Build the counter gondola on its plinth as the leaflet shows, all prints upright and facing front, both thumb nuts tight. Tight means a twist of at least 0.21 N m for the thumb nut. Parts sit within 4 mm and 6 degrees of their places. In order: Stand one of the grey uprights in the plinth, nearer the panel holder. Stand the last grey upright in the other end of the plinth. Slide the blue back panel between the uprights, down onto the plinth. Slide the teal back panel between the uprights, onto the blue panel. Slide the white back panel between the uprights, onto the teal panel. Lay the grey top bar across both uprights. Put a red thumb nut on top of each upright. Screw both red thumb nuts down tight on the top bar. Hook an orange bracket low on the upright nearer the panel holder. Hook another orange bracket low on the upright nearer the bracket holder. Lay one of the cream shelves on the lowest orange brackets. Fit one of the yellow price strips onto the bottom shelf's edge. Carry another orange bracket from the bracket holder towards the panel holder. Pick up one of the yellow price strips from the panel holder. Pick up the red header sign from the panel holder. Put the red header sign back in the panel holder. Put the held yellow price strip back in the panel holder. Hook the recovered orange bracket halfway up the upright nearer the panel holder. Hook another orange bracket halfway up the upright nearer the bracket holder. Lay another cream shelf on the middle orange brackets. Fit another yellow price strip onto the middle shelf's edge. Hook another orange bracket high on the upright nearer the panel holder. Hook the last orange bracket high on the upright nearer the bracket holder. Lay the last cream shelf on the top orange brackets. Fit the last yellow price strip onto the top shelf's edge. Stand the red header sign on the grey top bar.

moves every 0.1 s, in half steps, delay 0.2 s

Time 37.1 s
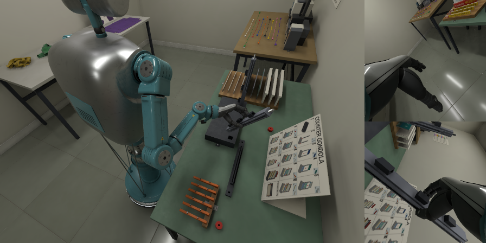C547 R564648385579534449560472575033t515523624i524571625m507571625e470635331 L412659514500600500444500417096t515512623i523394624m506394625e339643465

R498504533476478489500
R497510525478480491500
R498518516483486494500
R498528510489490496500
R499530508493494497500
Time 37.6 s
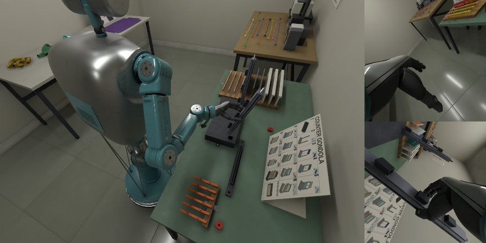C547 R564650392589519458546482587033t515523624i524571625m507571625e473633330 L412659514500600500444500417096t515512623i523394624m506394625e339643465

R499526504496496499500
R500516500
hold
R498500499
hold
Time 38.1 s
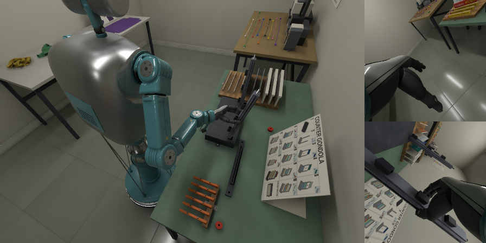C547 R564655393590516460542485589033t515523624i524571625m507571625e472634331 L412659514500600500444500417096t515512623i523394624m506394625e339643465

hold
hold
R500500500501500496500
R500502500504500495500
R500508500504500495500
R501512498501500496500
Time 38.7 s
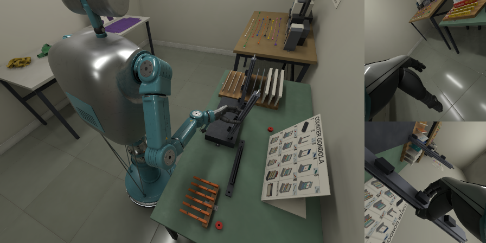C547 R564655393591515460542483589033t515523624i524571625m507571625e472634331 L412659514500600500444500417096t515512623i523394624m506394625e339643465

R502508494497500497500
R504504489494500498500
R503500493494500498500
R500500500493500497500
R496498509491500496500
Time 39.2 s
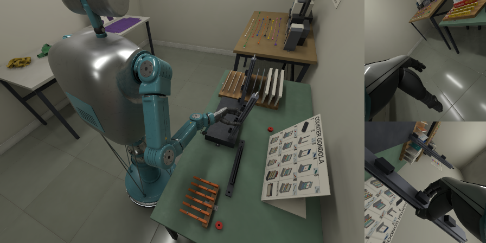C547 R565657392591512460541483589033t515523624i524571625m507571625e472634331 L412659514500600500444500417096t515512623i523394624m506394625e339643465

R495498513491500496500
R494498515491500496500
R494500515490500498500e508506507
R494500515490500498500
R494500515493500497500
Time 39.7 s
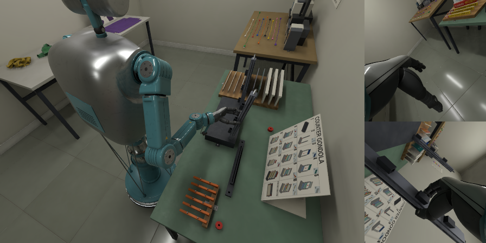C547 R564657394591506460541489591033t516523624i524571625m507571626e472636333 L412659514500600500444500417096t515512623i523394624m506394625e339643465

R494500515493500497500
R494500517491500496500
R494500517491500496500
R494502515493500497500
R494504515492500499500
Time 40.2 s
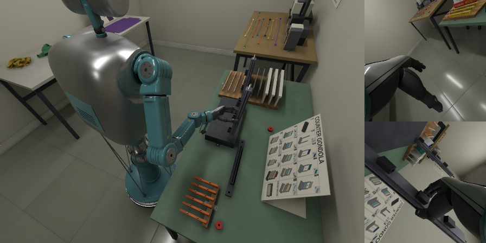C547 R562657399591500459541495591033t516523624i524571625m507571626e473639336 L412659514500600500444500417096t515512623i523394624m506394625e339643465

R495506513
R497508507
R499510502502500501500
hold
R500502500t499527492i499488497
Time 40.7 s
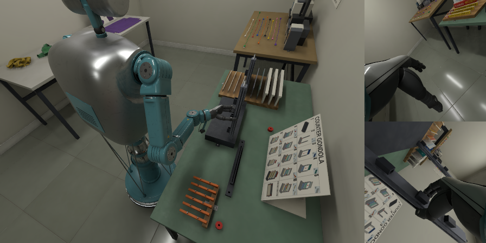C547 R561659402591498459541498591033t516523624i524571625m507571625e472640338 L412659514500600500444500417096t515512623i523394624m506394625e339643465

hold
hold
R500510500
R500520500
R500528500
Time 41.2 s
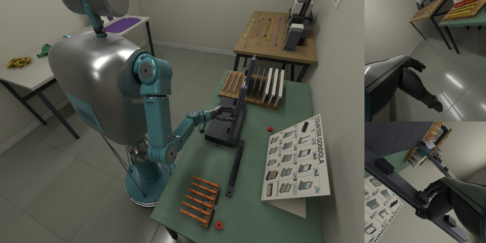C547 R561660402591498459541497591033t515523624i524571625m507571625e473640339 L412659514500600500444500417096t515512623i523394624m506394625e339643465

R500532500
R499526502
R498518499
R498510499
hold
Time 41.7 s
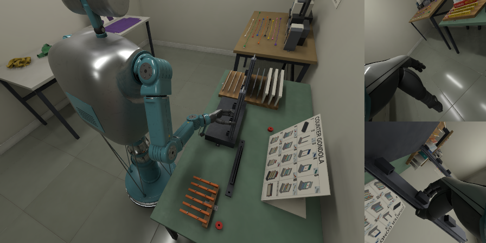C547 R561668402591498459541497591033t515523624i524571625m507571625e473641341 L412659514500600500444500417096t515512623i523394624m506394625e339643465

hold
R500502500500500500500t500520494i499491498m499490496 Lt500498501i500506501m500503500
Rt500507499i500497500m500496499 Lt500492501i500511501m500508500
Rt500499500i500501500m501500500 Lt500488501i501514501m500512500
Rt500499500i500501500m500501500 Lt500487501i501512500m500512500
Rt500499500i500502500m500502500 Li500511500m500512500
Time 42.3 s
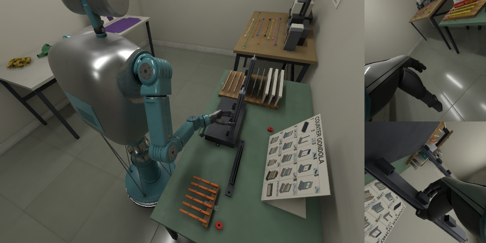C547 R561668402591498459541497591035t514522624i524571625m507572626e473642341 L412659514500600500444500417092t515508624i523403626m506399625e339643465

Rt500498500i500502500m500502500 Li500511500m500512500
Rt500494500i500506500m500505500 Lt500497498i500511500m500512500
Rt501489500i500511500m500510500 Lt500493499i500512500m500512500
Rt501489500i500511500m500510500 Lt500490500i500511500m500512500
Rt501493500i500507500 Lt500489500i500506500m500507500
